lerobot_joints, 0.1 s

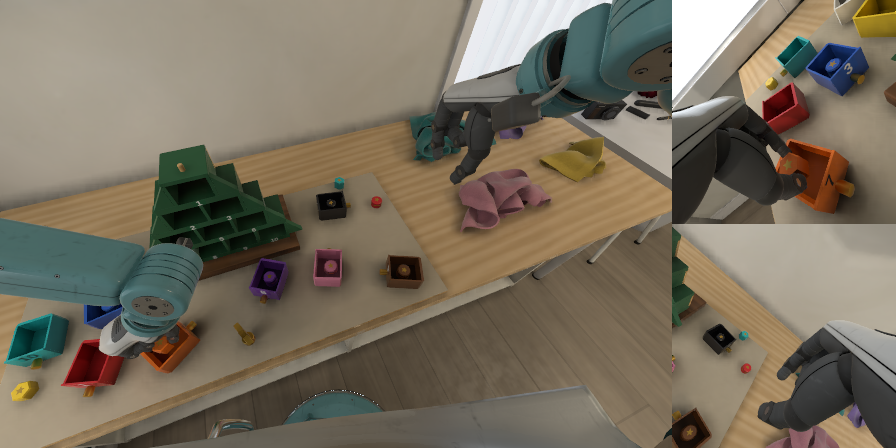R joints 86 53 -49 138 71 -103 64, 417 -192 1073, 0 0 -100, 99 17 0, 19, tips 15 23 125, 15 70 126, 6 43 74. L joints 97 43 -123 134 77 -101 -159, 294 279 828, 0 0 -100, 26 -97 0, 12, tips 15 -28 124, 15 -66 125, 7 -44 66. Torso joints 269. Base. Camera 156 -8 1314, 59 -7 -81, -12 -99 0
{"right_j1.pos": 85.7, "right_j2.pos": 53.2, "right_j3.pos": -49.2, "right_j4.pos": 138.4, "right_j5.pos": 71.1, "right_j6.pos": -102.7, "right_j7.pos": 63.9, "right_grip.pos": 20, "right_thumb_x.pos": 15.3, "right_thumb_y.pos": 22.6, "right_thumb_z.pos": 125.0, "right_index_x.pos": 15.5, "right_index_y.pos": 70.2, "right_index_z.pos": 125.5, "right_middle_x.pos": 6.1, "right_middle_y.pos": 43.4, "right_middle_z.pos": 73.9, "left_j1.pos": 97.4, "left_j2.pos": 42.7, "left_j3.pos": -123.4, "left_j4.pos": 134.2, "left_j5.pos": 77.1, "left_j6.pos": -101.2, "left_j7.pos": -159.3, "left_grip.pos": 12, "left_thumb_x.pos": 15.1, "left_thumb_y.pos": -28.1, "left_thumb_z.pos": 124.3, "left_index_x.pos": 14.9, "left_index_y.pos": -65.8, "left_index_z.pos": 125.3, "left_middle_x.pos": 6.5, "left_middle_y.pos": -43.8, "left_middle_z.pos": 65.7, "t1.pos": 268.7, "forward.pos": 0.0, "left.pos": 0.0, "turn_left.pos": 0.0}

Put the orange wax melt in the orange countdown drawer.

{"right_j1.pos": 85.7, "right_j2.pos": 53.3, "right_j3.pos": -49.1, "right_j4.pos": 138.4, "right_j5.pos": 71.1, "right_j6.pos": -102.7, "right_j7.pos": 64.0, "right_grip.pos": 20, "right_thumb_x.pos": 14.6, "right_thumb_y.pos": 22.8, "right_thumb_z.pos": 125.0, "right_index_x.pos": 15.3, "right_index_y.pos": 69.9, "right_index_z.pos": 125.6, "right_middle_x.pos": 5.8, "right_middle_y.pos": 43.5, "right_middle_z.pos": 73.9, "left_j1.pos": 94.7, "left_j2.pos": 41.8, "left_j3.pos": -124.2, "left_j4.pos": 131.1, "left_j5.pos": 75.1, "left_j6.pos": -99.5, "left_j7.pos": -158.8, "left_grip.pos": 0, "left_thumb_x.pos": 15.2, "left_thumb_y.pos": -30.9, "left_thumb_z.pos": 123.4, "left_index_x.pos": 15.6, "left_index_y.pos": -63.1, "left_index_z.pos": 124.9, "left_middle_x.pos": 6.4, "left_middle_y.pos": -43.9, "left_middle_z.pos": 68.6, "t1.pos": 268.7, "forward.pos": 0.0, "left.pos": 0.0, "turn_left.pos": 0.0}
